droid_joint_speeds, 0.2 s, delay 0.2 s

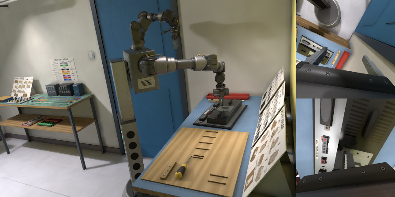R joints 86 12 -109 68 -70 3 -103, 595 -145 75, 0 0 -100, 94 -33 0, 8. L joints 156 32 -129 109 -77 51 128, 430 290 509, 0 0 -100, 44 90 0, 110. Torso joints 813. Base. Camera -220 -1737 738, 16 94 -30, 97 -21 -15

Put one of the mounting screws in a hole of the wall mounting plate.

[0.02, 0.00, -0.03, 0.02, 0.02, 0.01, 2.18, 1.00, 0.01, -0.01, 0.00, -0.01, -0.01, 0.01, -0.01, 0.00, -0.005, 0.000, 0.000, 0.00]
